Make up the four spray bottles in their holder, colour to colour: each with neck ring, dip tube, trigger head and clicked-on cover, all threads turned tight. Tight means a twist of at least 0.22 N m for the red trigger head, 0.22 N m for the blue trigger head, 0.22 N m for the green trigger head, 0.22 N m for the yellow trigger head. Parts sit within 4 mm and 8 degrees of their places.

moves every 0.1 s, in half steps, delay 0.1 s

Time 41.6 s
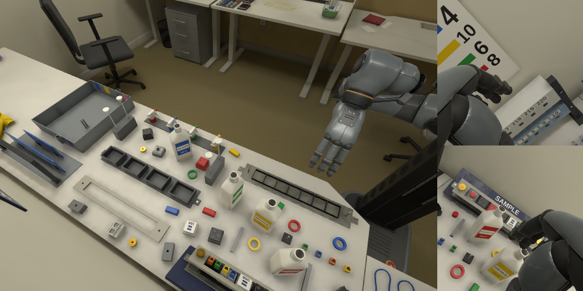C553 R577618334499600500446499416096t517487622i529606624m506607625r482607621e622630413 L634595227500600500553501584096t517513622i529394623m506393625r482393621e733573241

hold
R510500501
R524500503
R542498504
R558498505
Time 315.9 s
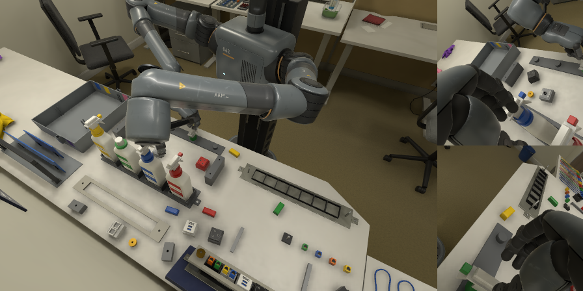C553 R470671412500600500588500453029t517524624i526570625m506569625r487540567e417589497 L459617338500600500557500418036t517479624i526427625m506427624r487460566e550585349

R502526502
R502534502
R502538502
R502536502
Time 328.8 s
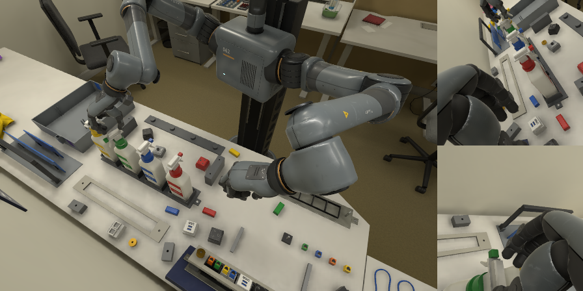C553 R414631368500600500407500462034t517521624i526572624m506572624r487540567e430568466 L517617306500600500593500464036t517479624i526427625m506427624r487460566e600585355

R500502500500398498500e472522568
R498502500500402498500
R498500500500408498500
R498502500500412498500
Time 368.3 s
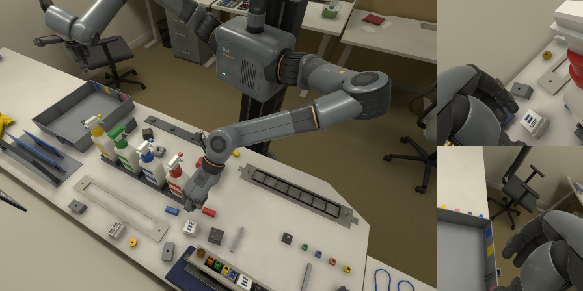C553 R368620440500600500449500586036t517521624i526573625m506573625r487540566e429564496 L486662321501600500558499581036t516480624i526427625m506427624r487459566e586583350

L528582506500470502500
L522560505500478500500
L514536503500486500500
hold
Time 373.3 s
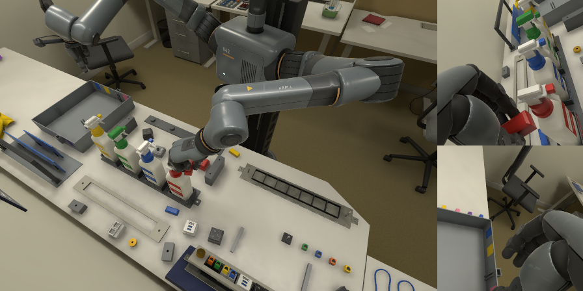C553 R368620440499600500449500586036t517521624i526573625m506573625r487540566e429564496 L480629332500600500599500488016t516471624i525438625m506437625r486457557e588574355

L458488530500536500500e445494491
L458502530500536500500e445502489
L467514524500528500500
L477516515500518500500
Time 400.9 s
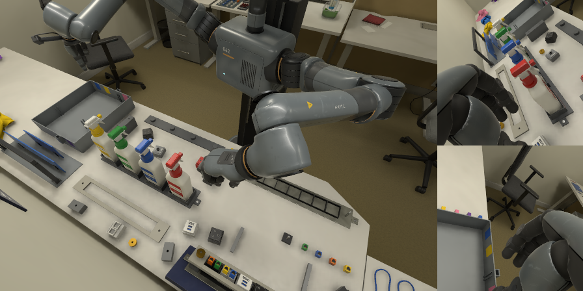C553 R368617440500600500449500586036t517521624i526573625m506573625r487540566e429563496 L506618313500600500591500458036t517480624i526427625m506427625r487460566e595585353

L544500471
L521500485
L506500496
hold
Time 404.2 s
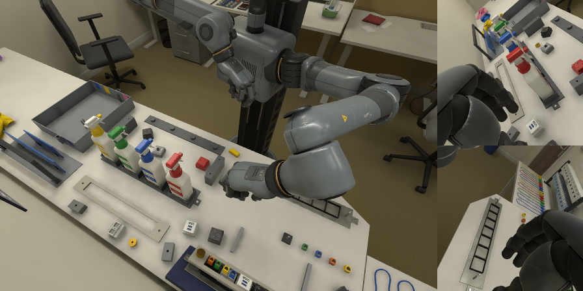C553 R519618391500600500575500434036t517521624i526573625m506573625r487540566e433564466 L517618306500600500591500458036t517480624i526427625m506427625r487460566e598585354

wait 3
R498498500
hold
R500500500
hold
R500506500t500496500i500503500m500504500
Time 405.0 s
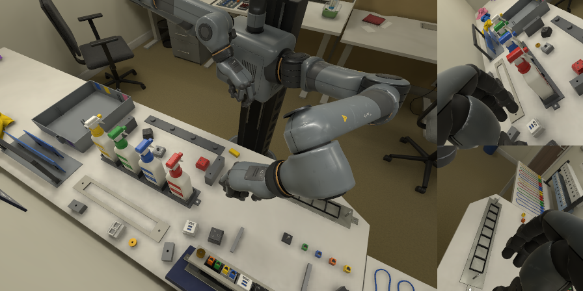C553 R518618391500600500575500434036t517521624i526573625m506573625r487540566e433564466 L517618306500600500591500458036t517480624i526427625m506427625r487460566e598585354

R500524500t500491500i501509500m500509500
R500546500t500488500i501512500m500512500
R500572500
R498590500e501510482
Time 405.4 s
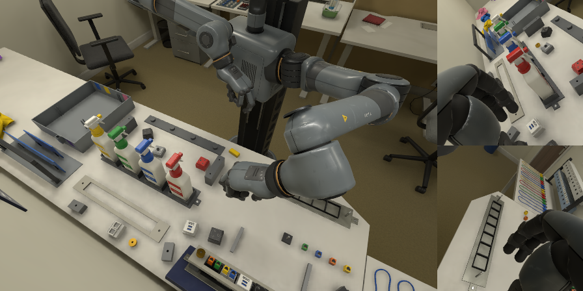C553 R519625391500600500575500434055t517511624i527583625m506583625r487540566e433565465 L517618306500600500591500458036t517480624i526427625m506427625r487460566e598585354

R498600500e503510478
R500602500
R500602500
R498602500
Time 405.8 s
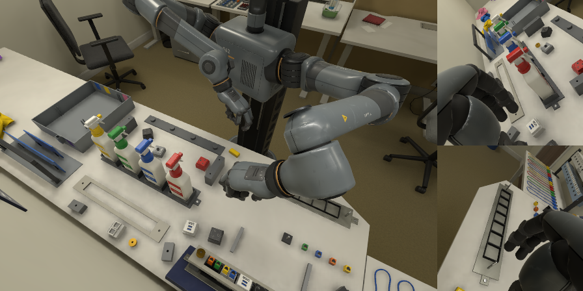C553 R519646391500600501575500434061t517508624i527585625m506585625r487540566e433568460 L517618306500600500591500458036t517480624i526427625m506427625r487460566e598585354

R498602502
R500602502498500502500
R500600500
R500590500
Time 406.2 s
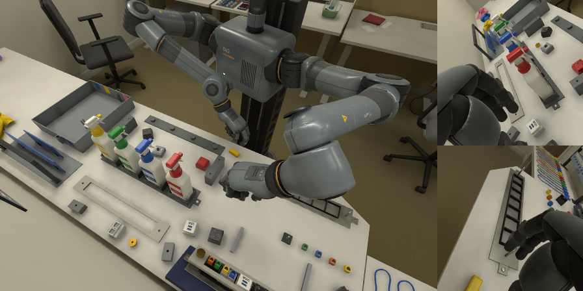C553 R519669391500600501575501434061t517508624i527585625m506586625r487540566e430582451 L517618306500600500591500458036t517480624i526427625m506427625r487460566e598585354

R500568500
R498544500
R498520500
hold
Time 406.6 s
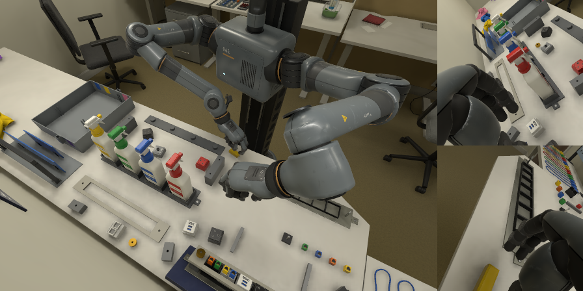C553 R518682391500600500575500434061t517508624i527585625m506586625r487540566e428597447 L517618306500600500591500458036t517480624i526427625m506427625r487460566e598585354

hold
R502512502
R502526504500498500500
R502536504e500526494
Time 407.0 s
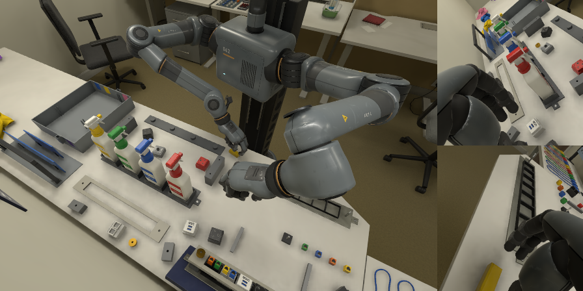C553 R519684391500600500575500434061t517508624i527585625m506586625r487540566e427600447 L517618306500600500591500458036t517480624i526427625m506427625r487460566e598585354

R502538502
R502534502
R500528502
R500516502
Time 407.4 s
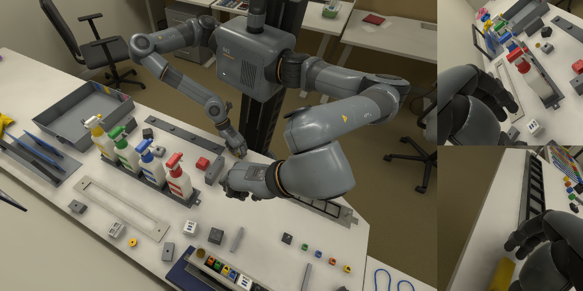C553 R519691392500600500576500435061t517508624i527585625m506586625r487540566e428606446 L517618306500600500591500458036t517480624i526427625m506427625r487460566e598585354

hold
R500500500
hold
Rt500504500i500498500m500497500
R500502500t500506500i500495500m500495500
R500504500m500495500
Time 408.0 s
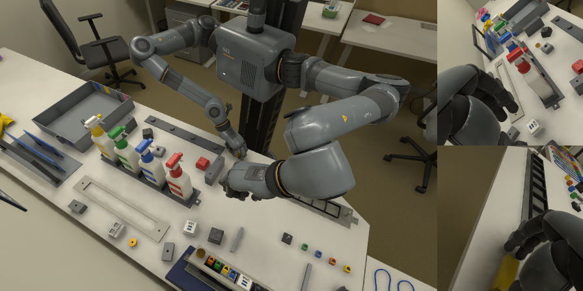C553 R519693392500600500576500435058t517510624i527584625m506584625r487540566e427608446 L517618306500600500591500458036t517480624i526427625m506427625r487460566e598585354

R500506500t500504500i500495500m500495500
Rt500504500i500495500m500495500
R500502500i500495500m500495500
Rt500499500i500495500m500498500
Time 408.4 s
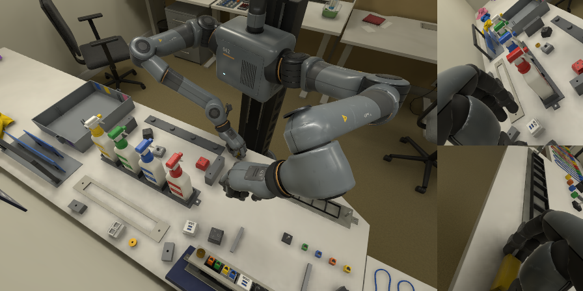C553 R519694392500600500576500435047t517515624i526578625m506578625r487540566e427609446 L517618306500600500591500458036t517480624i526427625m506427625r487460566e598585354

Rt500501500i500499500
Rt500505499i500499499m500498499r500500499
Rt501510499i500497500m500496499r500500497
R500498500t501512499i500496500m500495499
R500480500t500510499i500495500r500500497
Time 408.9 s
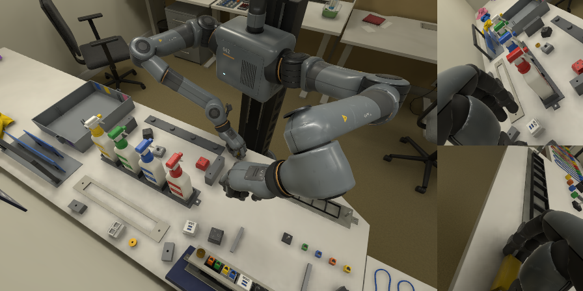C553 R519694392500600500576500434045t517515623i526577624m506577625r487540565e427609446 L517618306500600500591500458036t517480624i526427625m506427625r487460566e598585354

R496456500t500511499i499493499m500493499r500500497
R478434499500502500500
R458420496500504500500r500500497
R438420496500506500500e493392552
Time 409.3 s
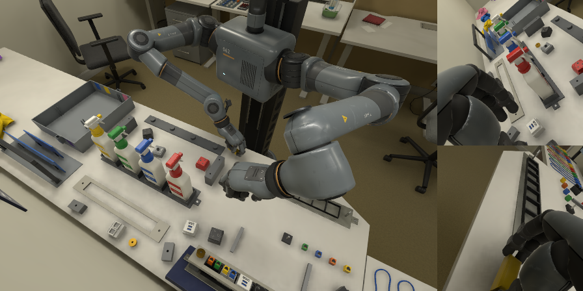C553 R517685392500600500575500434044t517516624i526576625m506577625r487540561e426601448 L517618306500600500591500458036t517480624i526427625m506427625r487460566e598585354

R426426496502506500500i500495499r500501497e500388562
R418430497502506500500e510394568
R416434495500508500500e516404569
R413436493500510500500t501511498r500501498e514430569
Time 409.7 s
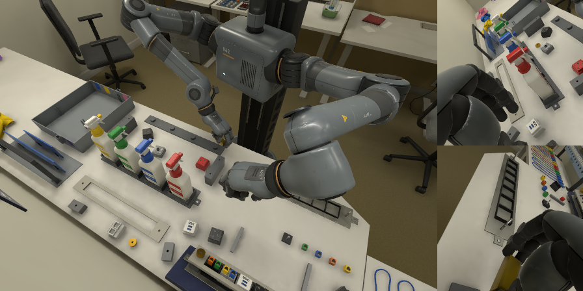C553 R502669391500600500572500431044t517516624i526576625m506576625r487541558e426578461 L517618306500600500591500458036t517480624i526427625m506427625r487460566e598585354

R413436493502510500500
R414438497502510500500
R414438497502512500500
R414438497502514502500
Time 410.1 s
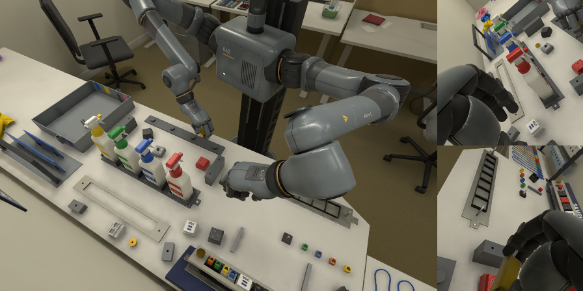C553 R483655389501600499567499425044t517516623i526576624m506576625r487542556e426570477 L517618306500600500591500458036t517480624i526427625m506427625r487460566e598585354

R414438495502514502500
R414438495502516500500
R414438495500518500500e502496538
R414438495500522500500
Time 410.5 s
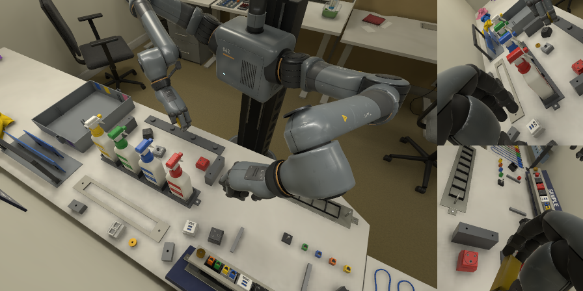C553 R464642388500600500558500419044t517516623i526576624m506576625r486542556e424572490 L517618306500600500591500458036t517480624i526427625m506427625r487460566e598585354

R414436495500524502500
R414438495502526502500
R413440493502528500500
R411446493500532500500
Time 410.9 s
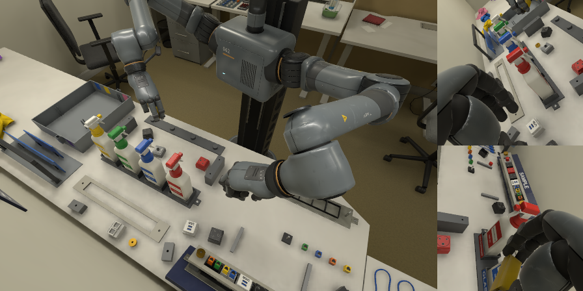C553 R445628387500600500543500410044t517516623i526576624m506576625r486542556e424571496 L517618306500600500591500458036t517480624i526427625m506427625r487460566e598585354

R410454495500534502500e509490510
R412472497500536502500
R416488495500538502500
R418504495500538500500
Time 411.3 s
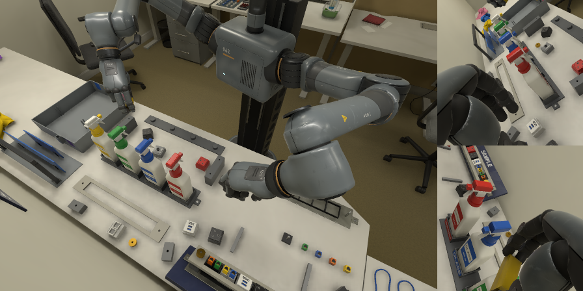C553 R426618386500600500519500402044t517516623i526576624m506576625r486542556e426570498 L517618306500600500591500458036t517480624i526427625m506427625r487460566e598585354

R422514495500536500500
R426520496500536502500
R430522496500536502500e499498490
R434522496498536502500e501496488
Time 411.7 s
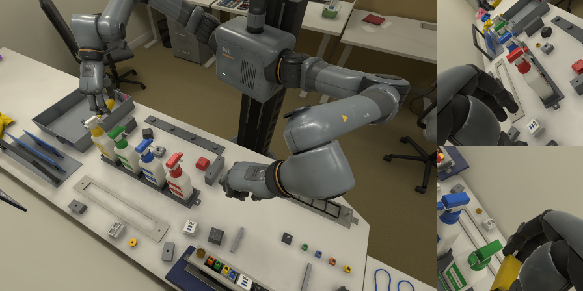C553 R408621384501600500491500400044t517516623i526576624m506576625r486542556e425571497 L517618306500600500591500458036t517480624i526427625m506427625r487460566e598585354

R436518496498538502500
R440518497500536502500
R444518497500534502500
R458516498500526500500
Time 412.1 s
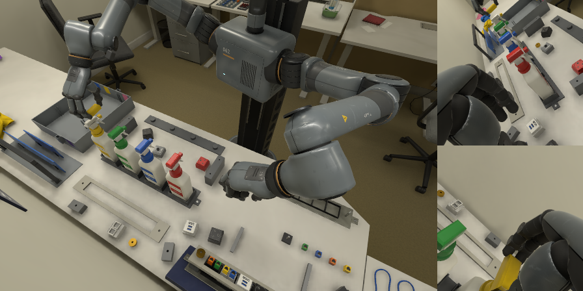C553 R394625383500600500464500407044t517516623i526576624m506576625r486542556e425570494 L517618306500600500591500458036t517480624i526427625m506427625r487460566e598585354

R472508498500518500500
R486502499500510502500
hold
hold
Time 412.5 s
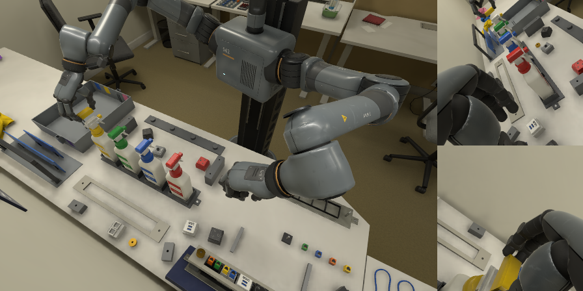C553 R387627383500600500450500413044t517516623i526576624m506576625r486542556e424571491 L517618306500600500591500458036t517480624i526427625m506427625r487460566e598585354

hold
R504516500502500502500
R506530500504498502500t502511499m500494498r500501500
R506532500
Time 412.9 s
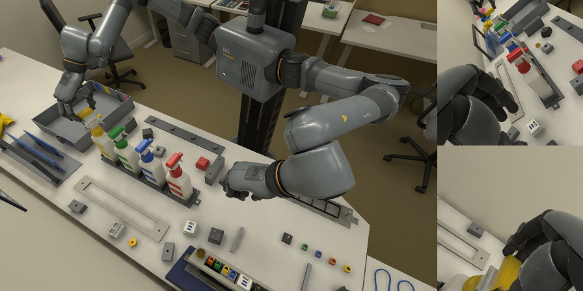C553 R388628383499600501450500413044t517516623i526576624m506576625r486542556e424571491 L517618306500600500591500458036t517480624i526427625m506427625r487460566e598585354

R502524500
R500520502e500498498
R500518502
R502510500
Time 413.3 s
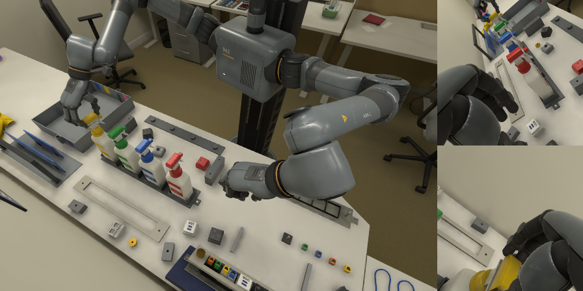C553 R388634383499600502451501413044t518515623i526576624m506576624r486543556e424572490 L517618306500600500591500458036t517480624i526427625m506427625r487460566e598585354

R500506500
R500504500
hold
Rt500509499i500496500m500496499
Rt500503500i500499500m500499500
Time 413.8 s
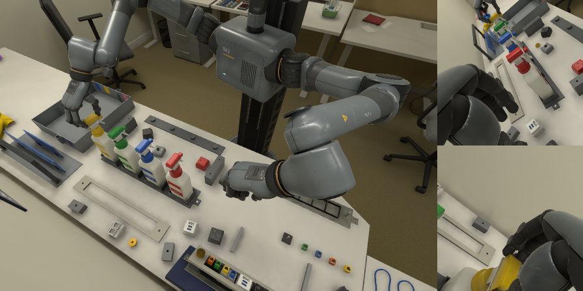C553 R388635383499600502451501413044t518515623i526576624m506576624r486543556e424572490 L517618306500600500591500458036t517480624i526427625m506427625r487460566e598585354

Rt500499500i500501500m500501500
Rt500499500i500501500m500501500
Rt501498500i500502500m500502500
Rt501498500i500503500m500502500
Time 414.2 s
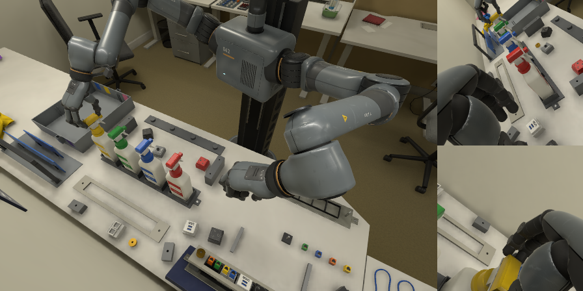C553 R388635383499600502451501413047t517514623i526577625m506577624r486543556e424572490 L517618306500600500591500458036t517480624i526427625m506427625r487460566e598585354

Rt501495500i500505500m500505500r500499502
Rt500496500r500499505
Rr500499505
Rr500499505
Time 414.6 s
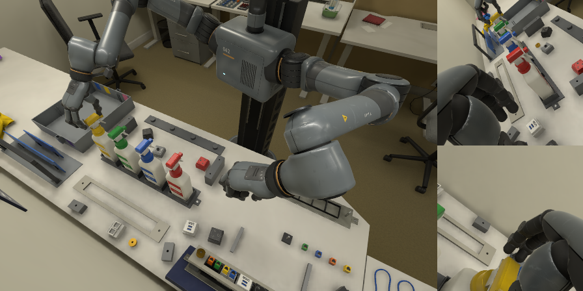C553 R388635383499600502451501413056t517510623i527582625m506582624r487542558e424572490 L517618306500600500591500458036t517480624i526427625m506427625r487460566e598585354

Rm500501500r500499505
Rt499500500r500499504
R498496500r500499503
R498476500498500500500
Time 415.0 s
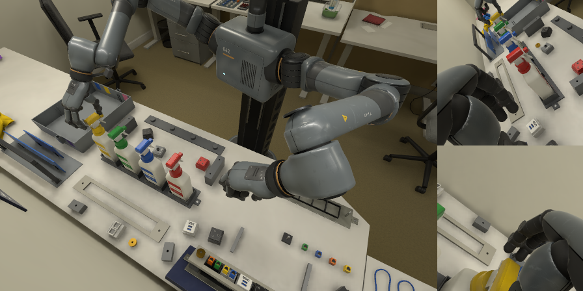C553 R388635383499600502451502413058t517509623i527582625m506583624r487541565e424572490 L517618306500600500591500458036t517480624i526427625m506427625r487460566e598585354

R500456500496504498500t500502500
R502464502496524498500
R500484502498548500500
R500498500500572500500e516474471
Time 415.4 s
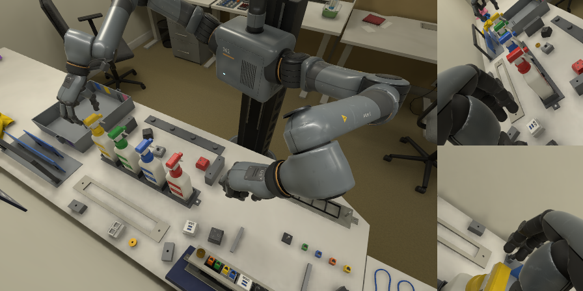C553 R388629383500600500445500417057t516510623i527582625m506583624r487540566e425570491 L517618306500600500591500458036t517480624i526427625m506427625r487460566e598585354

R500500498500592502500
R502498500500600502500
R500498500500602502500e527478418
R500498500500602502500
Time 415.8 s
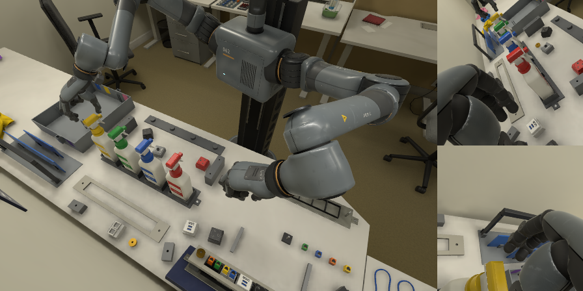C553 R388629383500600500406501466056t516510623i527582625m506583624r487540566e428565481 L517618306500600500591500458036t517480624i526427625m506427625r487460566e598585354

R502498502500600502500e531496406
R502500502500584500500
R502500500500562500500
R502502500500534500500
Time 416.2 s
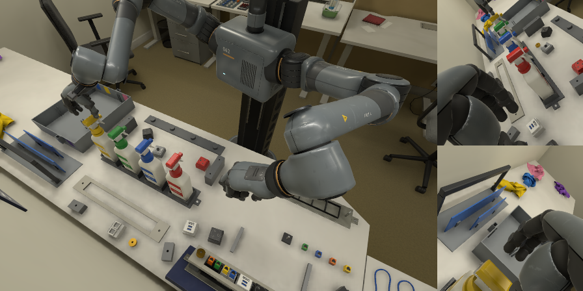C553 R388629384500600500407500536056t516510623i527582625m506583624r487540566e434564463 L517618306500600500591500458036t517480624i526427625m506427625r487460566e598585354

hold
hold
hold
hold
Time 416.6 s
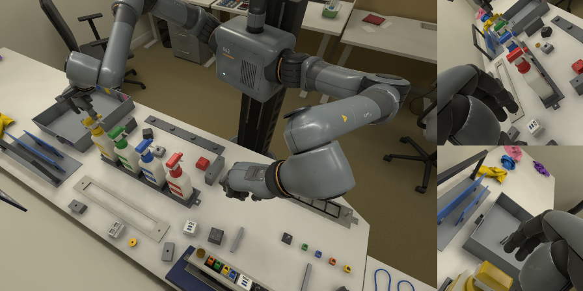C553 R388629384500600500413500549056t516510623i527582625m506583624r487540566e435566459 L517618306500600500591500458036t517480624i526427625m506427625r487460566e598585354

R498508498t500505500i500495500m500495500
R496518498
R496520500t500505500i500495500m500495500
R498516500t500504500i500495500m500495500
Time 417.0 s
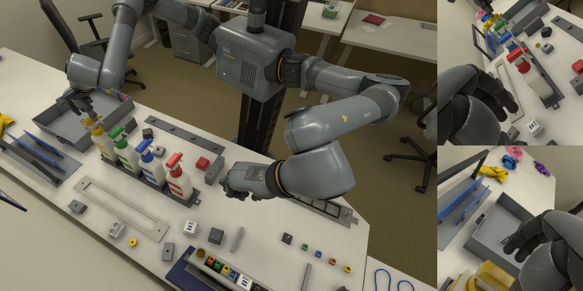C553 R388631383500600500413500549049t516514623i526579625m506580625r487540566e435566458 L517618306500600500591500458036t517480624i526427625m506427625r487460566e598585354

R500512500t500504500i500495500m500495500
R502512500t500504500i500495500m500495500
R500512500t500504500i500495500m500495500
R500510500t500504500i500495500m500495500e504500496
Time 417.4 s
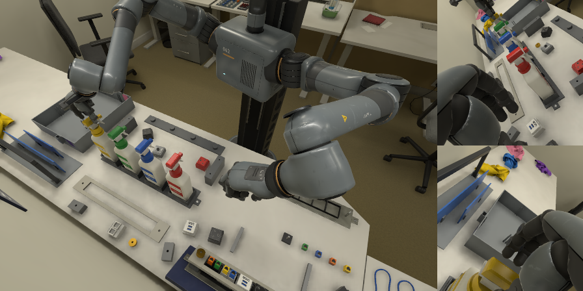C553 R388634383500600500413500549039t517518623i526573625m506574624r487540566e434567458 L517618306500600500591500458036t517480624i526427625m506427625r487460566e598585354

R500508500t500504500i500495500m500495500
R500504500t500504500i500495500m500495500
R500502502t500504500i500495500m500495500
Rt500504500i500495500m500495500
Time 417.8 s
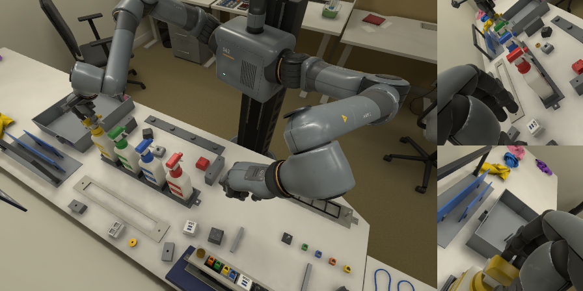C553 R388636383500600500413500549028t517523623i525567625m506567625r487540566e435568457 L517618306500600500591500458036t517480624i526427625m506427625r487460566e598585354

Rt500504500i500495500m500495500
Rt500504500i500495500m500495500
R500502500t500504500i499495500m500495500
R500504500t501507499i500496499m500497499
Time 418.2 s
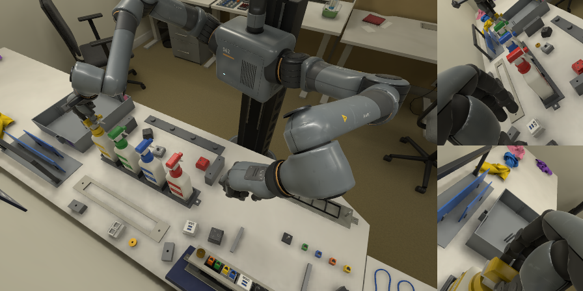C553 R388636383500600500413500549019t517526624i525562625m506562625r487540566e434568457 L517618306500600500591500458036t517480624i526427625m506427625r487460566e598585354

R500508500t503524492i499489496m500490495r500500498
R500512500t505539483i499482492m500483491r500500497
R500518500t506542479i498479490m500481489
R500526500t506542479i498477490m500479489r500500497
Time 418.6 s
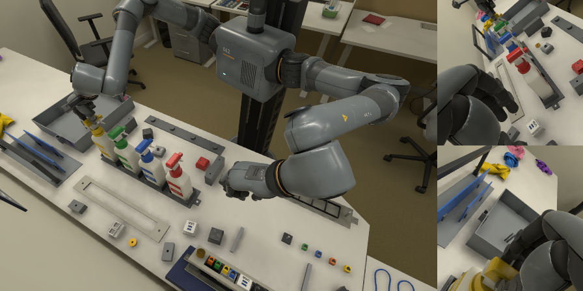C553 R388637383499600499413500549015t517529623i525560625m506560624r487540565e434568457 L517618306500600500591500458036t517480624i526427625m506427625r487460566e598585354

R502532500r500500497
R502538500
R500538498r500500497
hold
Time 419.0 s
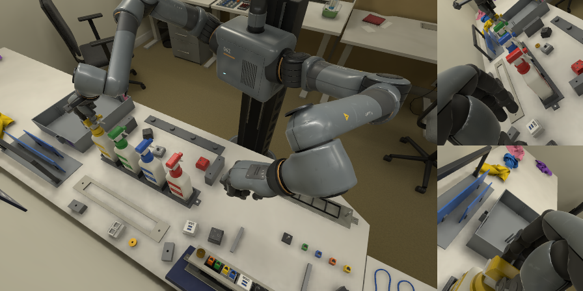C553 R388637383498600499413499549014t516530623i525560625m506561624r487540561e434568457 L518617306499600500591500458036t517480624i526427625m506427625r487460566e598585354

hold
R500528500r500501498
R502518500
R502508498
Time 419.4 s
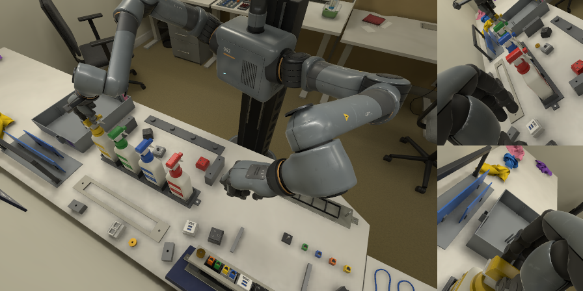C553 R387637384498600499413499549014t516530623i525561625m506561624r487541558e434568457 L517618306499600500591500458036t517480624i526427625m506427625r487460566e598585354

R500498500r500501499
R500490500
R502484500
R502484500
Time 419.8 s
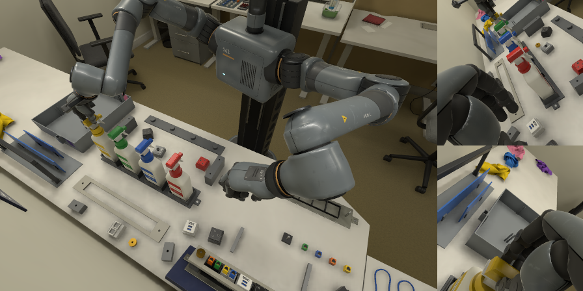C553 R387636383500600500413500549014t516530623i525560625m506561624r487542557e434568458 L517618306500600500591500458036t517480624i526427625m506427625r487460566e598585354

R500492502
hold
L498500500
hold
